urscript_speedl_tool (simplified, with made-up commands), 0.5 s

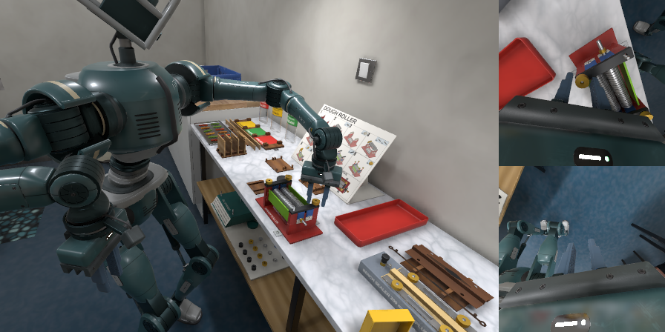R -237 422 332, 1 100 1, -16 1 -99, 25. L 230 481 679, 1 100 -1, -94 1 34, 33. Base. Camera 597, 2 48 88, 100 -4 0

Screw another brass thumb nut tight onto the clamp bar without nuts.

right: speedl(in_tool([0.000, 0.000, 0.000, 0.00, 0.00, 0.00]), a=5)
right: rq_move(197)
left: speedl(in_tool([0.000, 0.000, 0.000, 0.00, 0.00, -0.15]), a=5)
left: rq_move(255)
set_base([0.000, 0.000, 0.000])
